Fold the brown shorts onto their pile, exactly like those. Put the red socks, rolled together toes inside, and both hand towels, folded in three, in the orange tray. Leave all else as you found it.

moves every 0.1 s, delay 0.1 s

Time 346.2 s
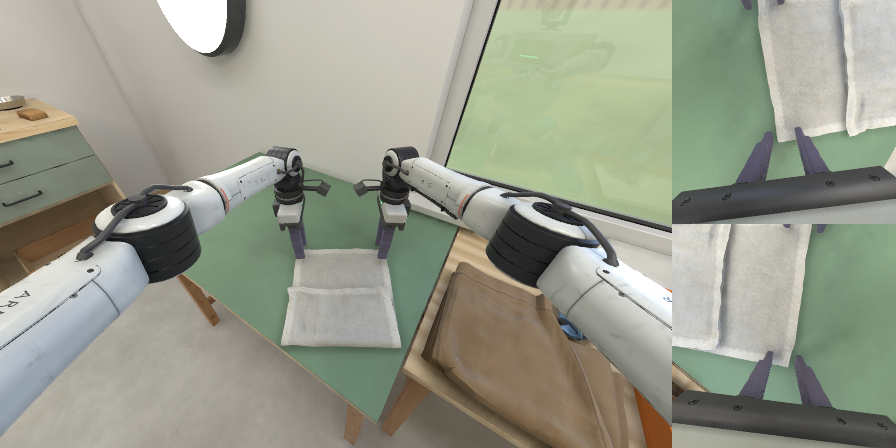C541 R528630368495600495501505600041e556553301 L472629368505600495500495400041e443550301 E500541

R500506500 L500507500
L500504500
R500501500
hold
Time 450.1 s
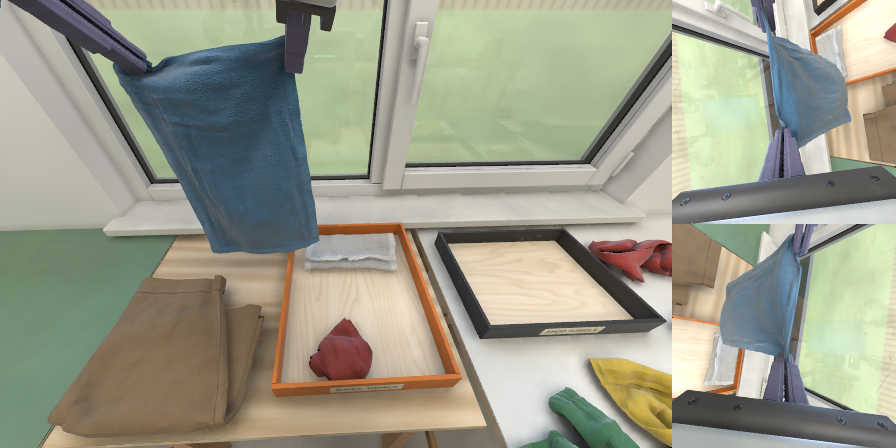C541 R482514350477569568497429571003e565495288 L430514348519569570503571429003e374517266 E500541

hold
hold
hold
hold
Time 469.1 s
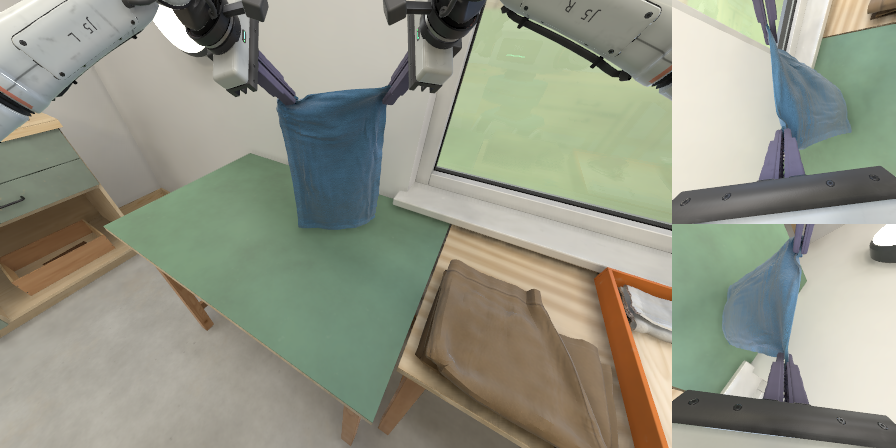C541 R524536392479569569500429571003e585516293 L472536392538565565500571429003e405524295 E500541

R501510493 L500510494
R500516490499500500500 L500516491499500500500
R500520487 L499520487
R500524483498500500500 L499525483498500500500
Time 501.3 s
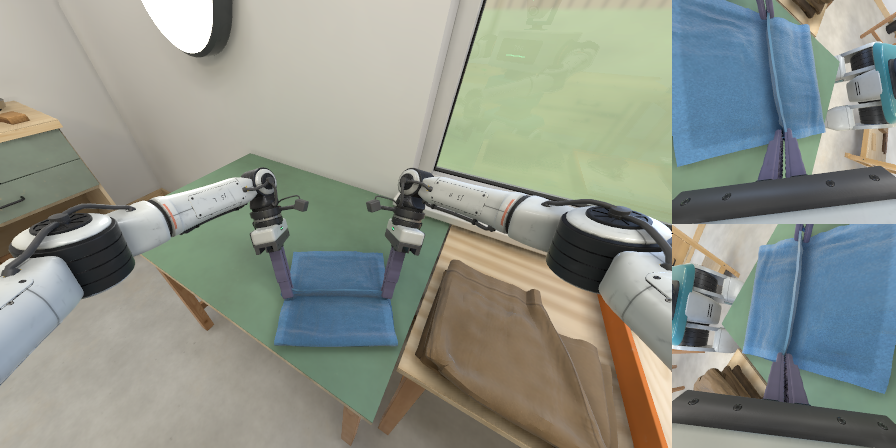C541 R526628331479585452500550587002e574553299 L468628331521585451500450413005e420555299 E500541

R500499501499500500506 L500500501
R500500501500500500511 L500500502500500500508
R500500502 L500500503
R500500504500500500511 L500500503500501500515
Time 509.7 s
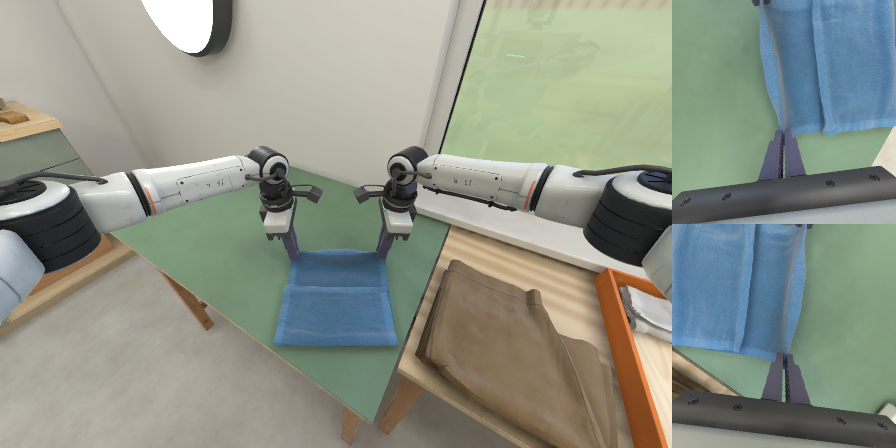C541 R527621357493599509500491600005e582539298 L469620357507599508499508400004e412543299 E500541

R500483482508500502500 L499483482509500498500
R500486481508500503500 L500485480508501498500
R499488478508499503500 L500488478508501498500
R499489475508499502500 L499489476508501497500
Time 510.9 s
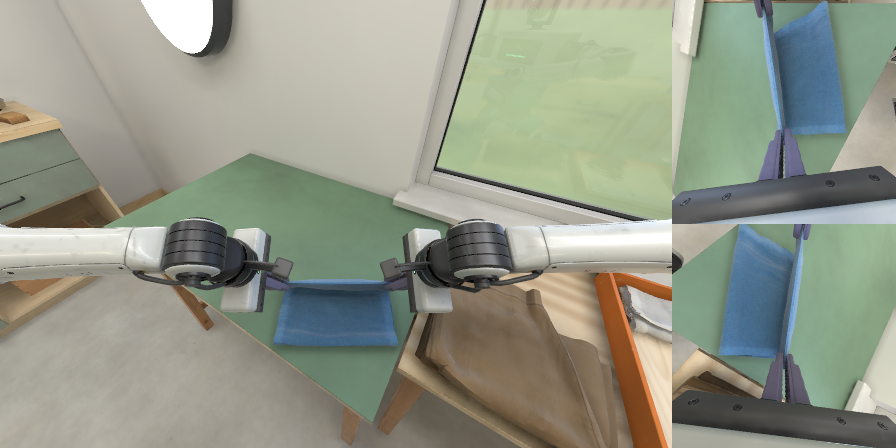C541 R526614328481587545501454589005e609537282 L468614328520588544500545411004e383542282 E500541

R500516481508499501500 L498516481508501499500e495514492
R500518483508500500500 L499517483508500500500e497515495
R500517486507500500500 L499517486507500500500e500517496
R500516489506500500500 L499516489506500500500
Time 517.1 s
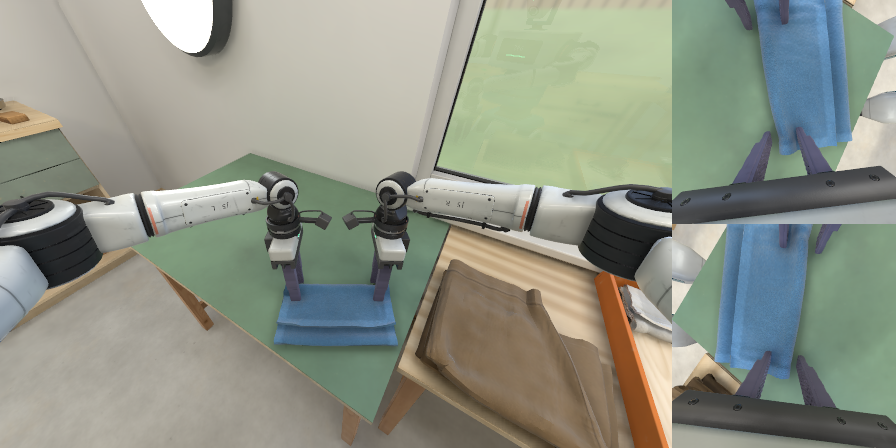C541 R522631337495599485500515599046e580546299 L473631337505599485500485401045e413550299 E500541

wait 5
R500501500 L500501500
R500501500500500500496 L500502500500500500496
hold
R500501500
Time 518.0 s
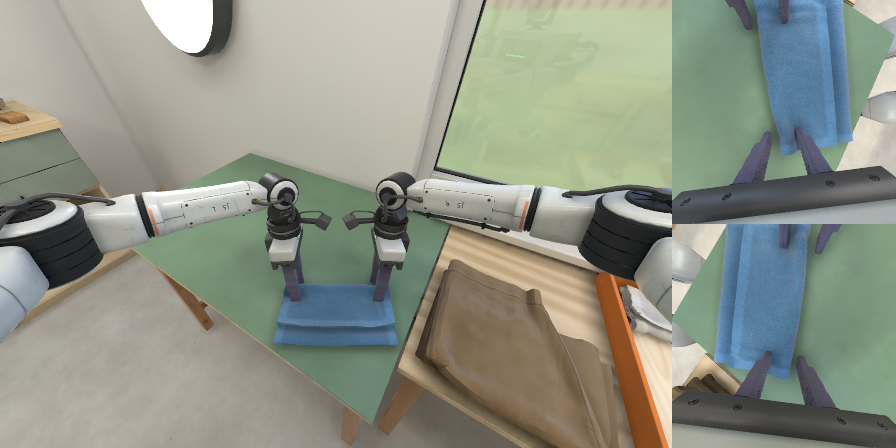C541 R522631337495599485500515599046e580546299 L473631337505599484499484401045e414550299 E500541

R500502500
L500502500
hold
R500501500500500500496 L500502499500500500496
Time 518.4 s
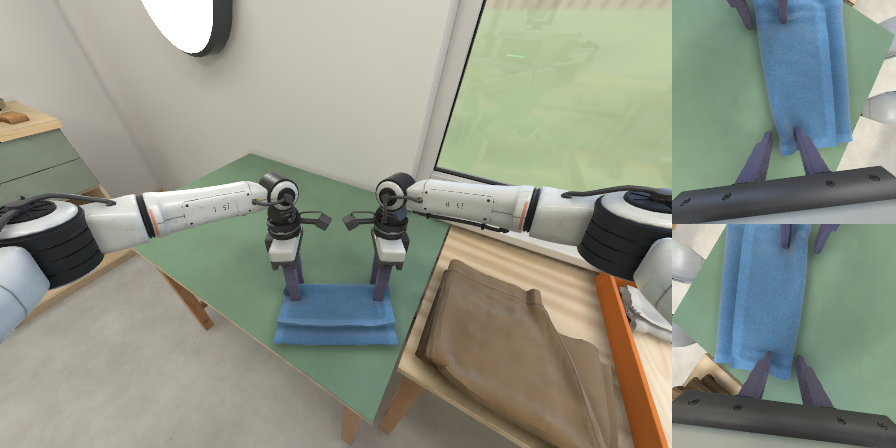C541 R522631337495599484500516599043e580547299 L473631337505599484499484401042e414550299 E500541

R500501499
R500501498500500500496 L500502498500500500496
R500501498 L500501497
R500501498500500500495 L500501498500500500496
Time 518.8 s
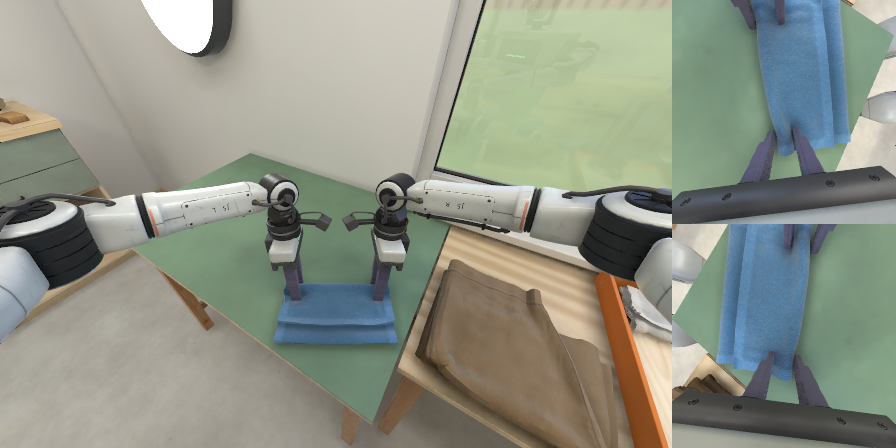C541 R522631336495599484500516599035e580547299 L473631336505599484499484401033e414550299 E500541

R500500497 L500502498
R500501498500500500496 L499502498500500500496
R500501498 L499502497
R500501497500500500496 L500501497500500500496
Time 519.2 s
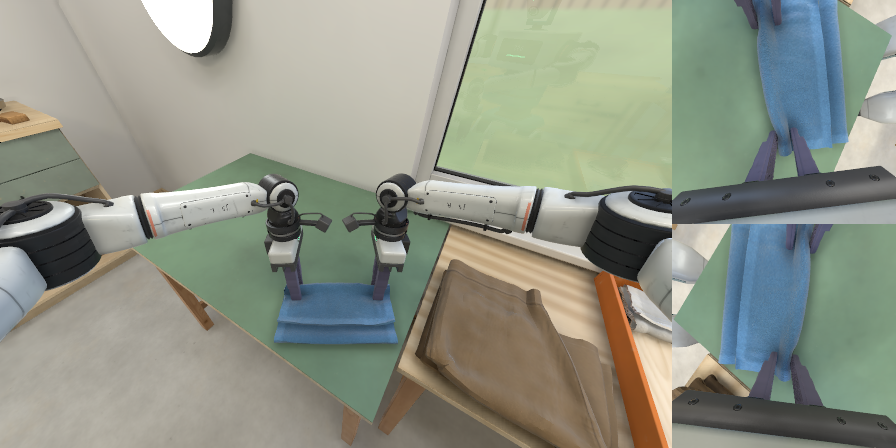C541 R521631335495599484500516599026e580546299 L473631335505599484499484401026e413550298 E500541

R500501497 L500501497
R500501498500500500495 L500502497500500500495
R500501497
R500501497500500500496 L500502497500500500495
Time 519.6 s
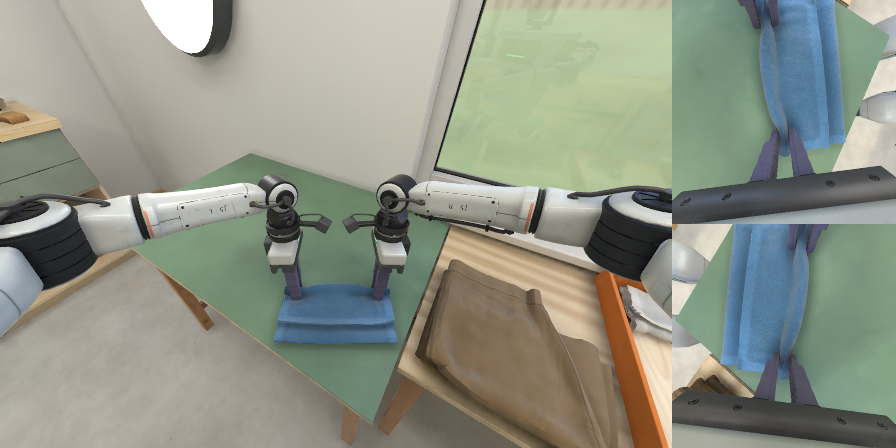C541 R521631334495599484500516599018e581546298 L473631334505599484499484401018e412550298 E500541

R501502497 L500502497
R501502497500500500493 L500502497500500500493
R501502497500500500493 L500502496500500500493
R500502497500500500495 L500502497
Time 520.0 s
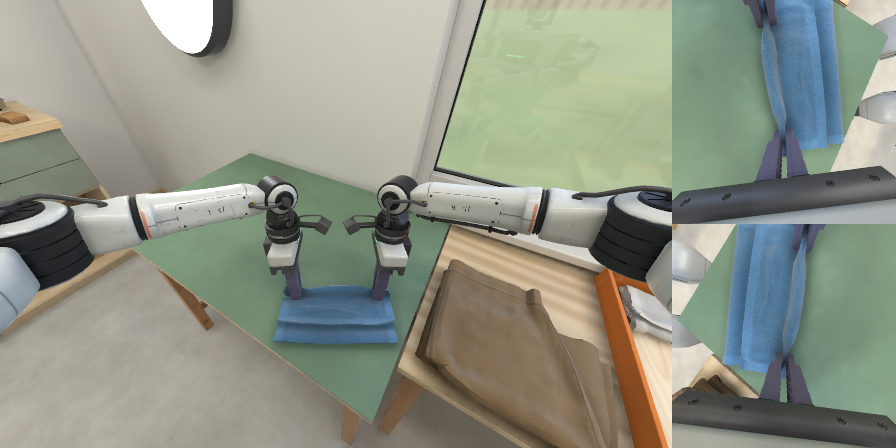C541 R522631333494599485500515599009e582546298 L473631333505599485499485401008e411550298 E500541

R500502496 L499501496
L499502496
R500502498
hold
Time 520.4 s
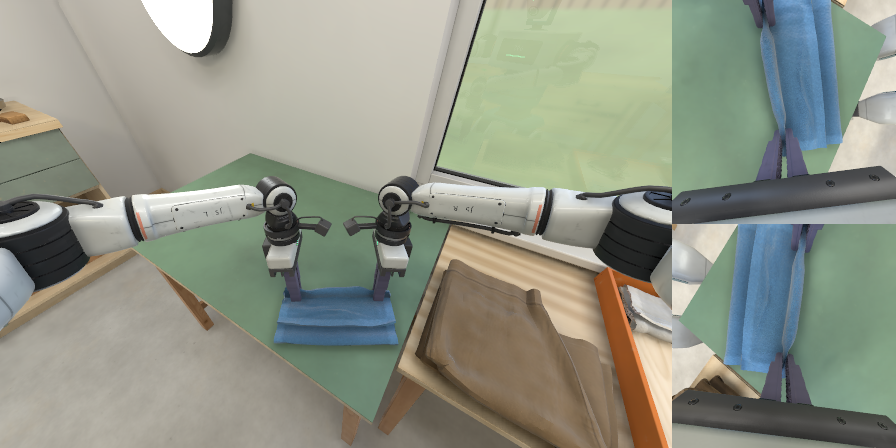C541 R522630332494599485500515599007e583546298 L473631332506599485499485401008e410550298 E500541

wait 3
R500497498 L499498498
R500492496499500499500 L499492496499500501500
R500486495 L499485495499499501500
R500481494 L500480494
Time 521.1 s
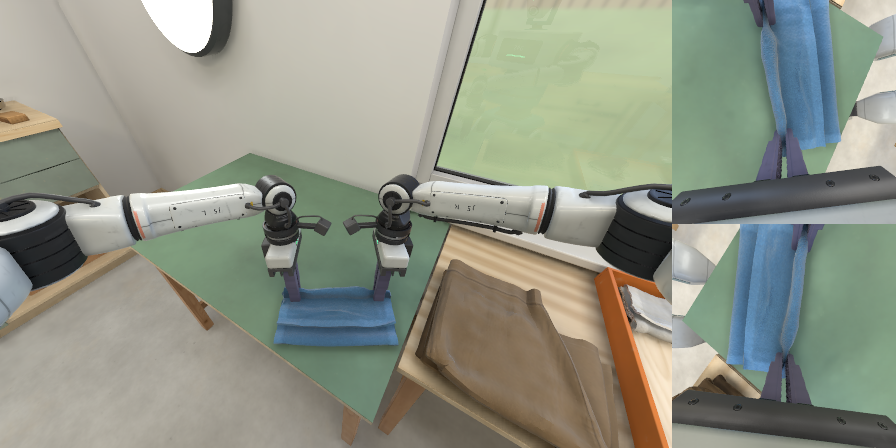C541 R522629331495599485500515599007e583545297 L472629331505599484499484401008e410549297 E500541

R500476491 L500475491
R500472488 L500472488
R499471485501500500500 L500471485501500500500
R500471484 L500472484502500500500
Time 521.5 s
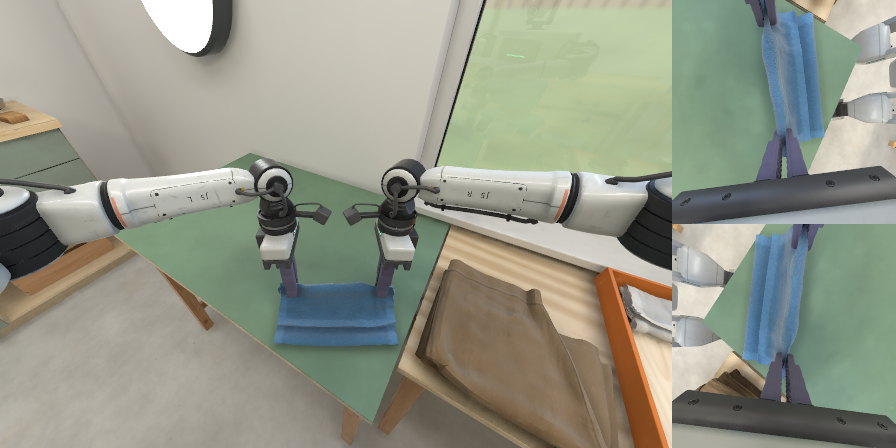C541 R521618327495599485501515599007e587540297 L472618327505599484500484401008e407544297 E500541

R500471485501499500500 L500472485
R500471488501500500500 L500471488501500500500
R500471491 L500470491
R500470494501500500500 L500470493
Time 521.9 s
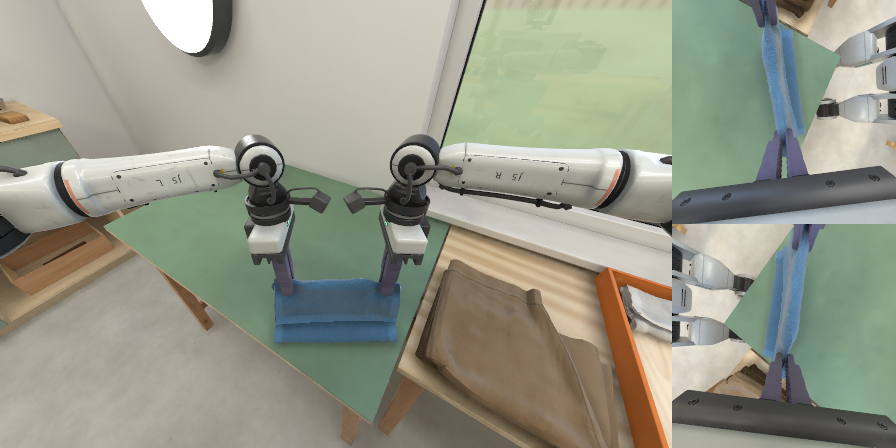C541 R521606321495599487500513599007e591533294 L472606321505599487500487401008e402538295 E500541

R499470495 L500470495501500500500
R499469495 L500469496
R500468497501500500500e499481497 L500468497
R500469498 L501469497500500500500
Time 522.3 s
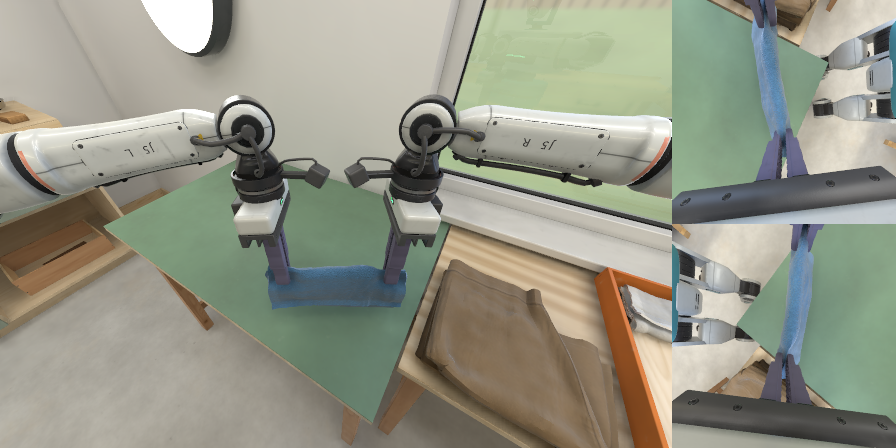C541 R521590318495599489500511599007e592524292 L472590318505599489500489401008e401530294 E500541

R500473498501500500500 L501472498501500500500
R500477499 L500477499
R500482499 L500482500
R499487500 L500487500
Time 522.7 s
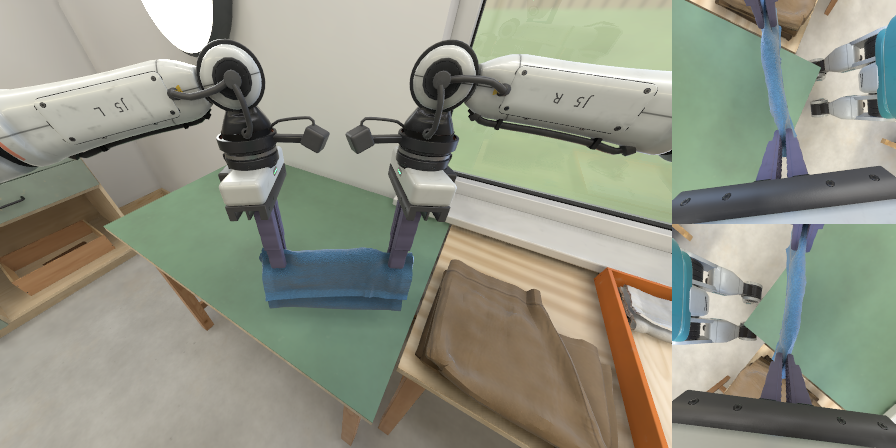C541 R521580317495599490501510599007e592520292 L473580318505599490500490401008e402526293 E500541

R500493500 L500494500501500501500
hold
R500500501501500500500 L500500500500500500500
hold
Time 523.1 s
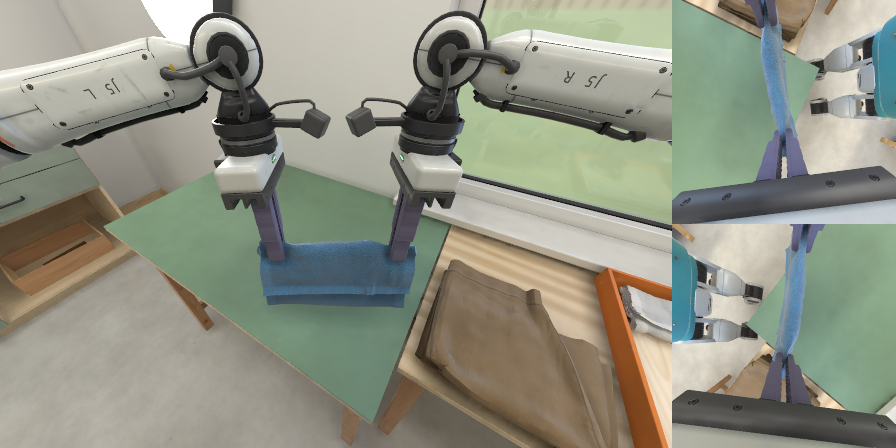C541 R521576317495599490500510599007e591519291 L473576318504599491500491400008e403524293 E500541

hold
hold
hold
hold
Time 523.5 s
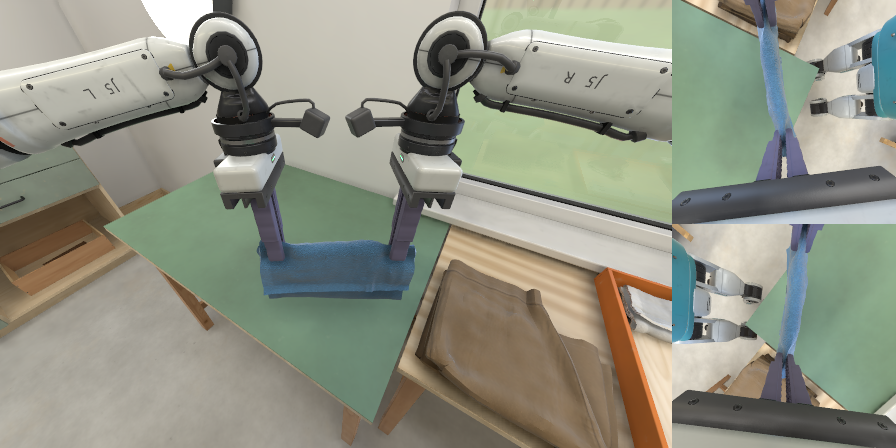C541 R521576318495599491500509600007e591519291 L473576318505599490500490400008e403524293 E500541

hold
hold
hold
hold
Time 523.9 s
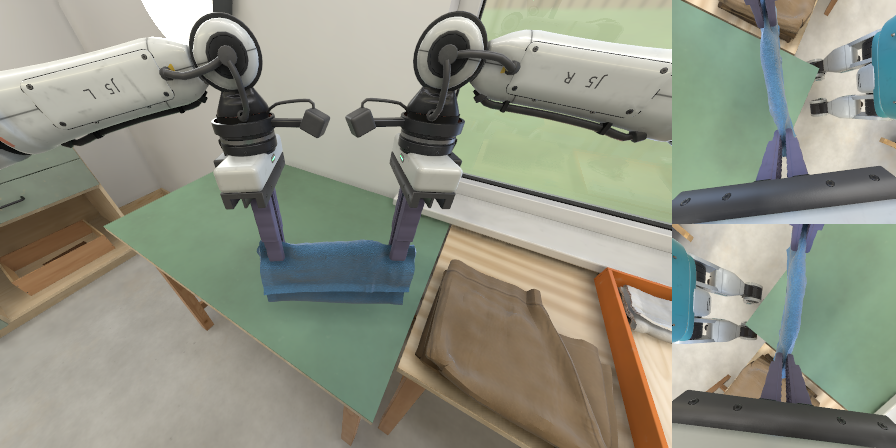C541 R521576318495599491500509600007e591519291 L473576318505599490500490400008e403524293 E500541

hold
hold
hold
hold
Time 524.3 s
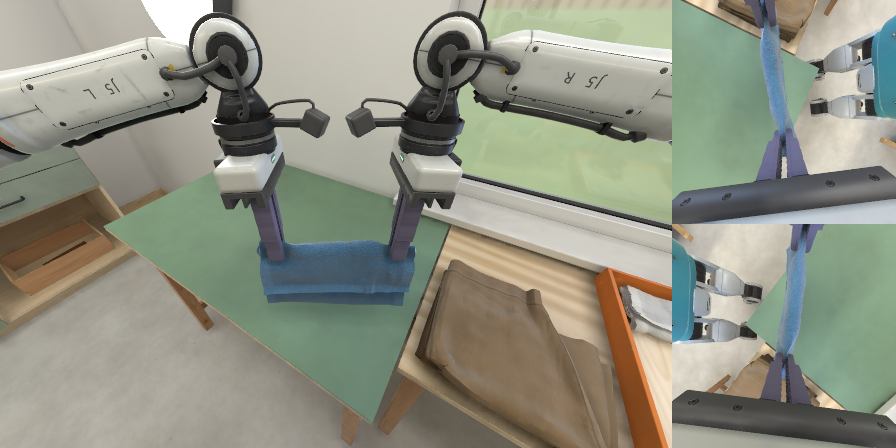C541 R521576318495599491500509600007e591519291 L473576318505599490500490400008e402524293 E500541

hold
hold
hold
hold
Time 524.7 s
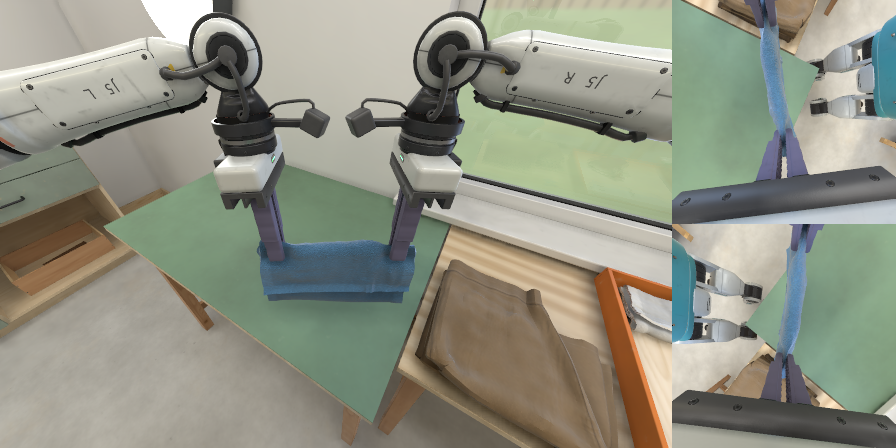C541 R521576318495599491500509600007e591519291 L473576318505599490500490400008e402524293 E500541

hold
hold
hold
hold
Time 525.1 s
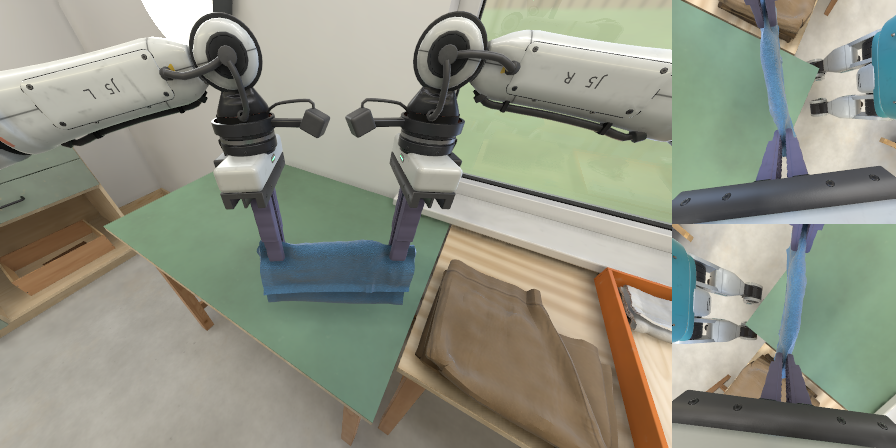C541 R521576318495599491500509600007e591519291 L473576318505599490500490400008e403524293 E500541

hold
hold
hold
hold
hold
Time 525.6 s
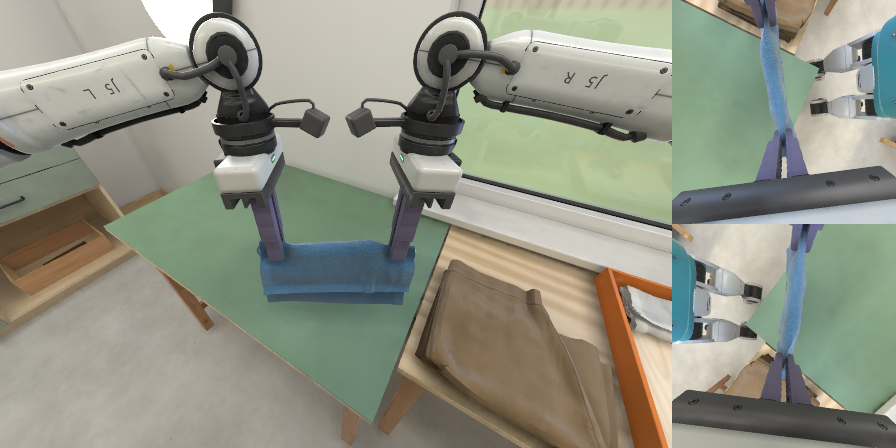C541 R521576318495599491500509600007e591519291 L473576318505599490500490400008e403524293 E500541

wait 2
B500500497
B500500491
B500500485
B500500479
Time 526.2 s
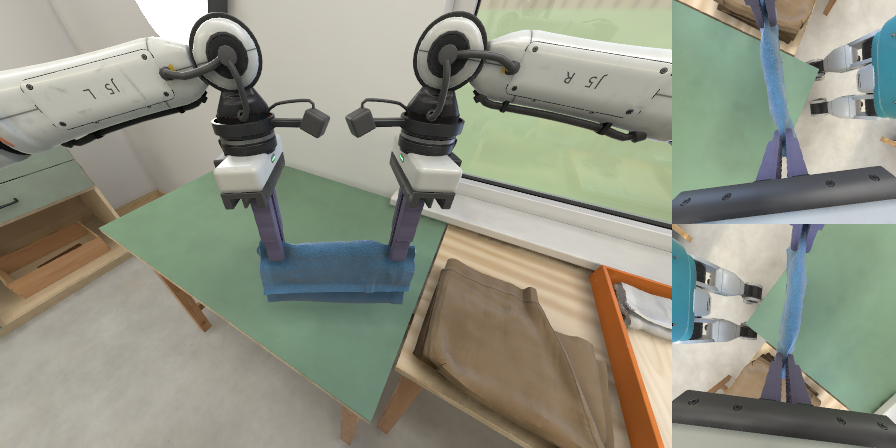C541 R521576318495599491500509600007e591519292 L473576318505599490500490400008e402524293 E500541

B500500474
R501500499 L501500500 B500500468
B500500463
B500500457
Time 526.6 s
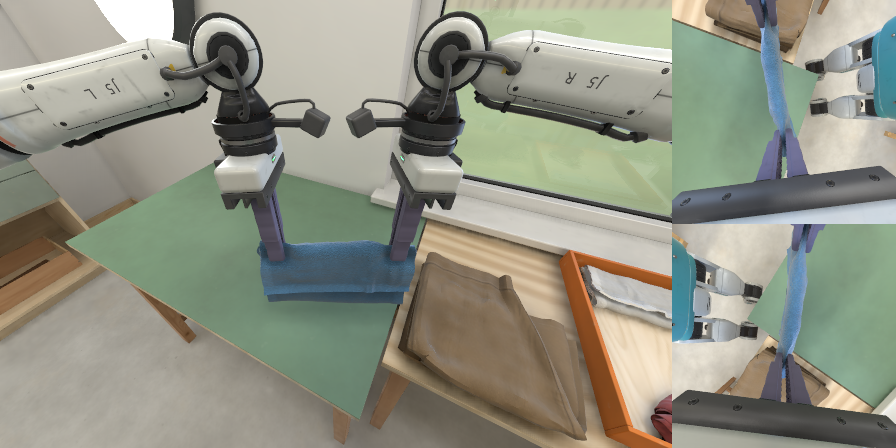C541 R521576317495599491500509600007e592519291 L473576318505599490500490400008e403524293 E500541

B500500452
B500500448
L501500500500501500500 B500500444
B500500439
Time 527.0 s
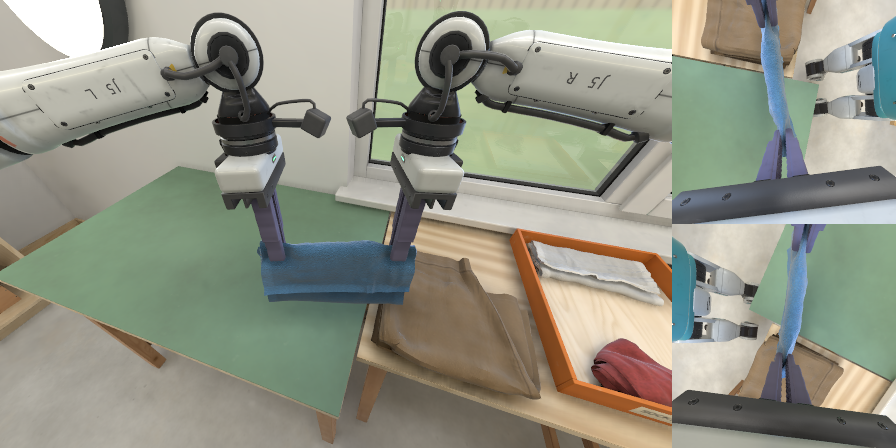C541 R521576317495599491500509600007e590519293 L473576318505599490500490400008e401524291 E500541

B500500435
R501500500500501499500 B500500432
B500500429
B500500426
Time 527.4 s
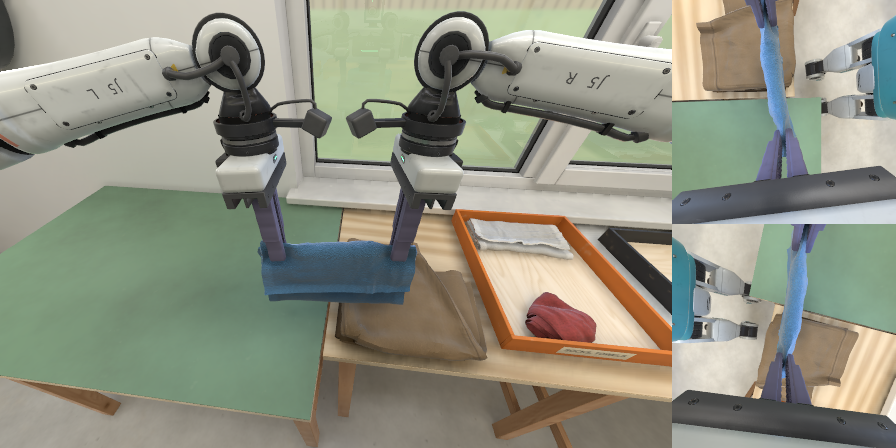C541 R522576317496599491500509600007e589519294 L473576318505599490500490400008e401524291 E500541

B500500423
B500500421
B500500419
B500500418
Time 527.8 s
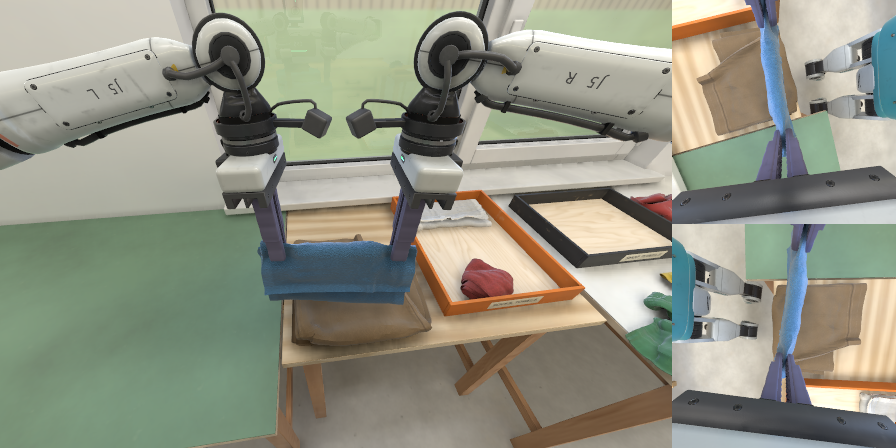C541 R522576317496599491501509600007e592519291 L473576318505599490500490400008e403524294 E500541

B500500417
B500500416
B500500416
B500500417
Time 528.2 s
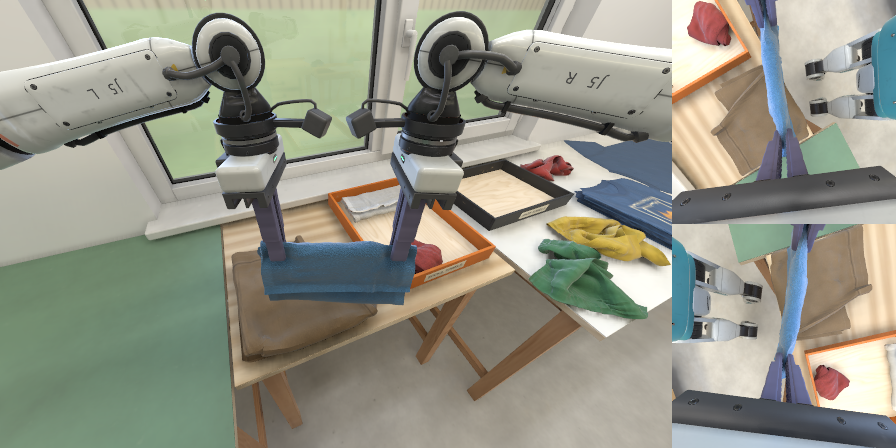C541 R522576317495599491500509600007e592519291 L473576318504599490500490400008e403524294 E500541

B500500418
B500500418
B500500420
B500500422
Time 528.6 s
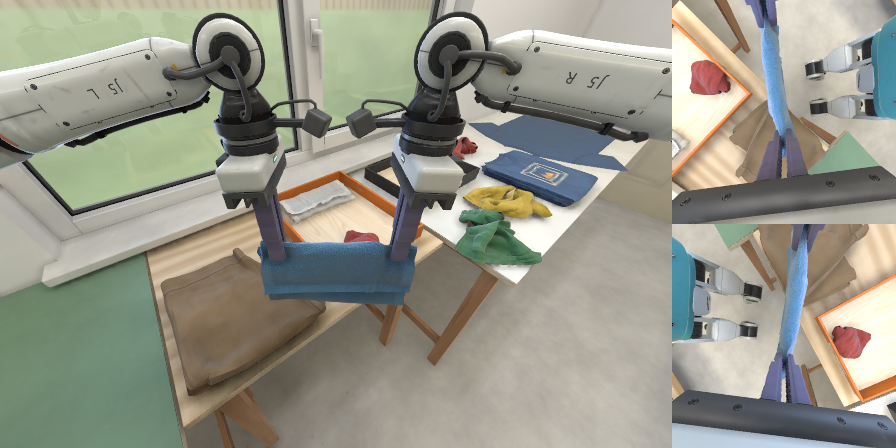C541 R522576317495599491500509600007e589519294 L473576318504599490500490400008e401524291 E500541

B500500424
B500500427
B500500430
B500500433
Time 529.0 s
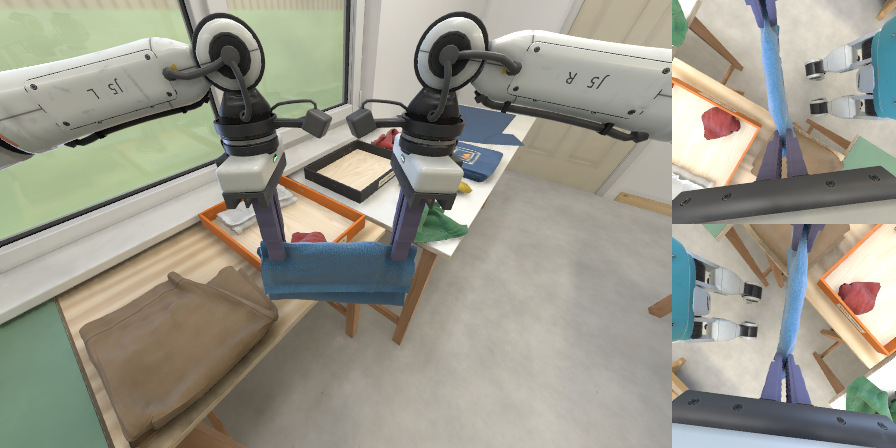C541 R522576317495599491500509600007e592519291 L473576318504599490500490400008e403524294 E500541

B500500437
B500500441
B500500446
B500500450
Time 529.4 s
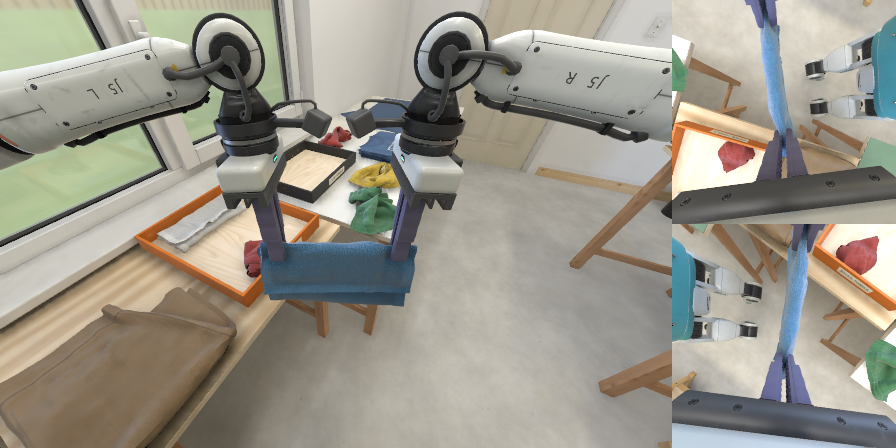C541 R522576317495599491500509600007e590519293 L473576318504599490500490400008e401524292 E500541

B500500455
R499500500 L499499500 B500500460
B500500465
B500500471
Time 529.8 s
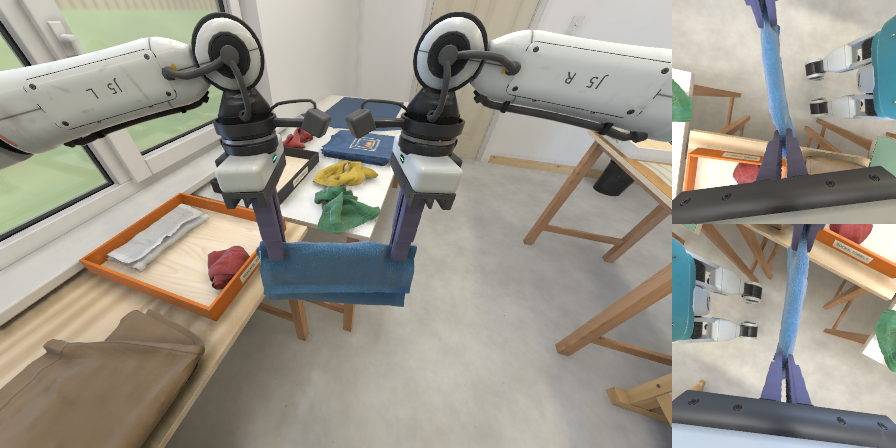C541 R521576317496599491500509600007e590519292 L473576318504599490500490400008e402524292 E500541

B500500477
B500500482
R499500500 L499500500 B500500487
B500500494
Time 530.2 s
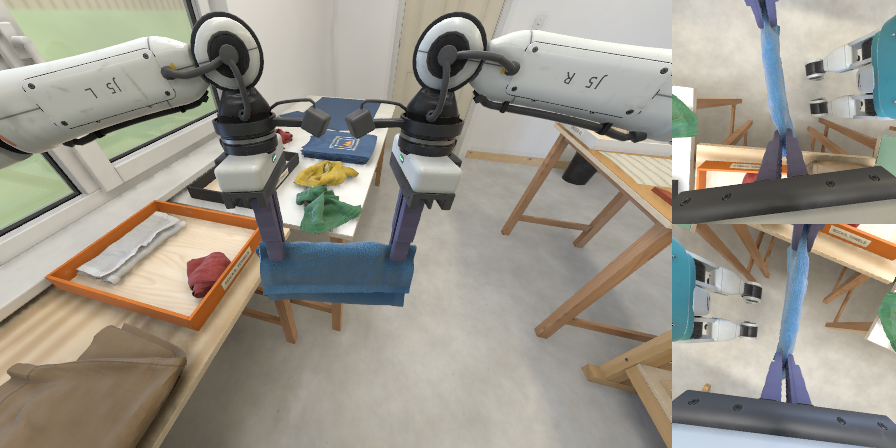C541 R521576317496599491500509600007e591519291 L473576318504599490500490400008e403524293 E500541

B502500499
B508500500
B518500500
B528500500
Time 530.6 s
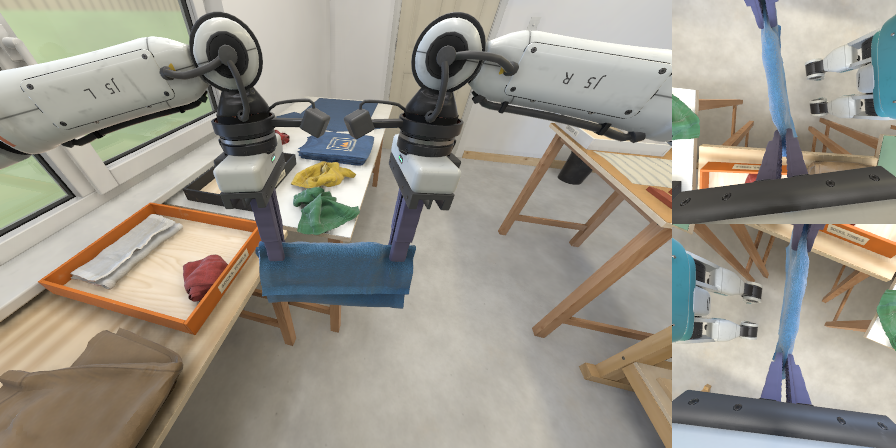C541 R521576317496600491500509600007e591519291 L473576318505599491500491400008e403524293 E500541

B536500500
B544500499
B550500499
L500501501 B556500500
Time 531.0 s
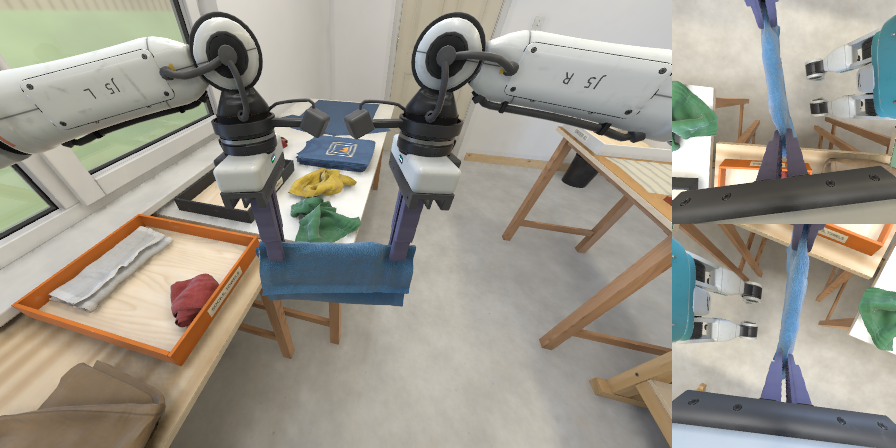C541 R521576317496600491500509600007e591519289 L473576318505599491500491400008e403524291 E500541

R500500501 B561500500
B565500500
B567500500
B567500500
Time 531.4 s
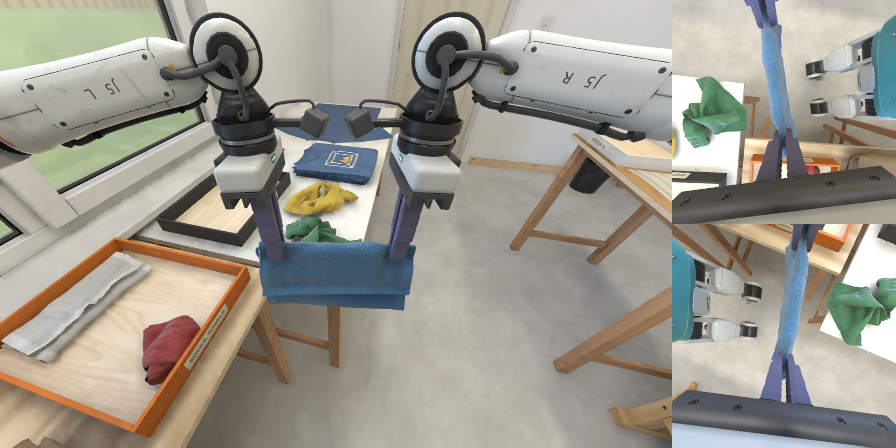C541 R521576317496599491501509600007e591519288 L473576318505599490500490400008e403524290 E500541

B566500499
B565500499
B562500500
B558500500
